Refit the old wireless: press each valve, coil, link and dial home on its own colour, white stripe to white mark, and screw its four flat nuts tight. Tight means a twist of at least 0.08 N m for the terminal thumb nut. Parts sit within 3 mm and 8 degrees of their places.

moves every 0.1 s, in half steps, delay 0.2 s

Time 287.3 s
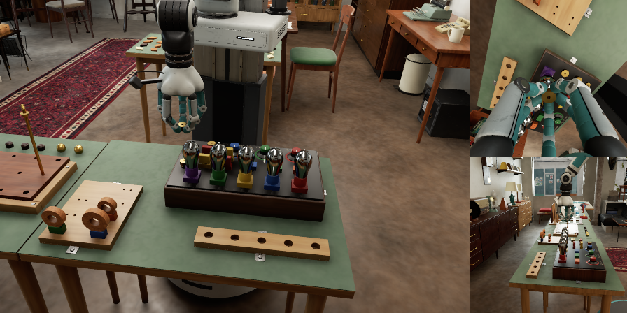C532 R476602453500600500555500583019t500483645i516495646m510514645r490514645l483495646e484461517

R503532612500508500500
R504542605502508499500
R504554588502506499500
R502564569500504500500
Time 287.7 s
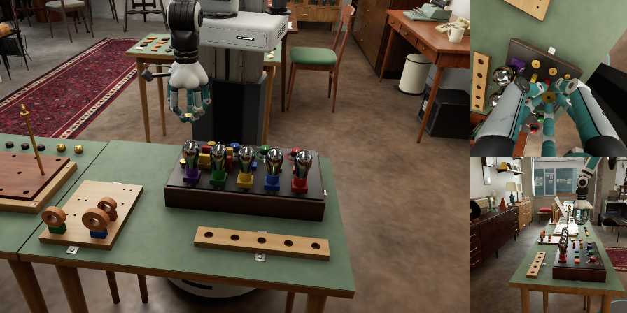C532 R477609477500600500561500579019t500483645i516495646m510514645r490514645l483495646e484457524

R500568546
R500564524500502500500
R499552512
R498536505
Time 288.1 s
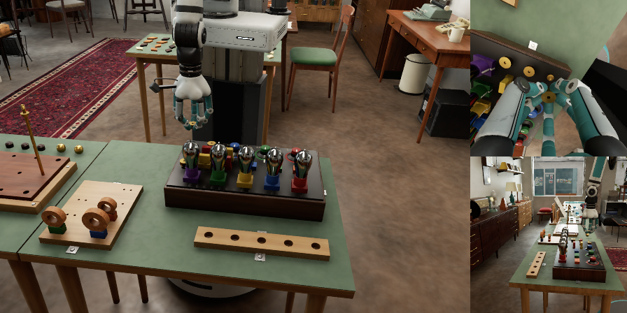C532 R478624487500600500562500578019t500483645i516495646m510514645r490514645l483495646e482463514

R499518503
hold
hold
hold
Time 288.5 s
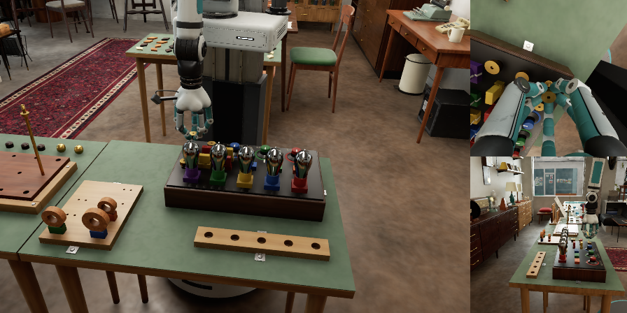C532 R478629487500600500563500578019t500483645i516495646m510514645r490514645l483495646e481467509

R498510501
R498522501
R498526501
R499520503
R499510503
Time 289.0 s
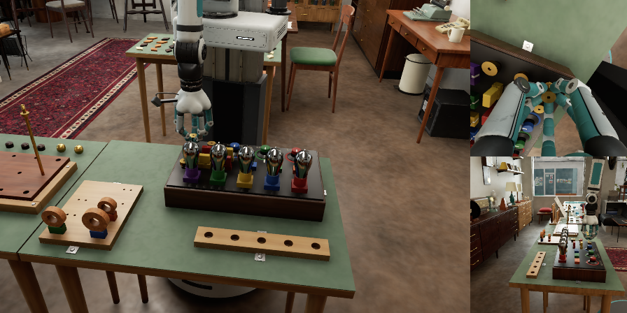C532 R478632487500600500563500578019t500483645i516495646m510514645r490514645l483495646e480470506

hold
hold
R499502503
R499506503500504500500
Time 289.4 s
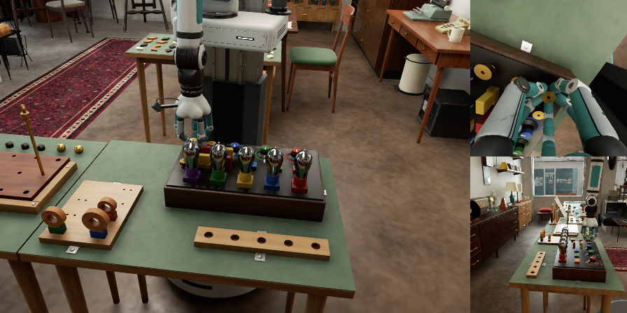C532 R478635487500600500563500578019t500483645i516495646m510514645r490514645l483495646e480472505

R498504501500528500500
R498502501500554500500
R498502501500578500500
R498502501500596500500
